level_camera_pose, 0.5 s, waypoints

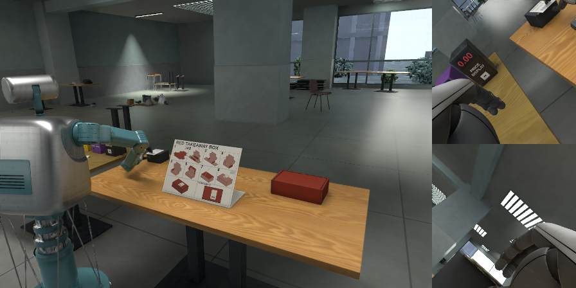R -483 623 1852, 41 47 78, 22 -88 42, 23, tips 15 28 124, 21 66 125, 4 66 125. L -977 535 1682, 0 100 0, -45 -1 -89, 96, tips 15 9 124, 21 -102 126, 4 -103 125. Base. Camera 1451, -1 29 96, 100 3 0
R379656713541547578522412542023t500500500i500500500m500500500 L256634671500600500455499411096t500500500i500500500m500500500 B500500500

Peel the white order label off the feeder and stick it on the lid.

R381656716540548578522412543024i500499500 L256634670500600500455499411096i500499500m500500501
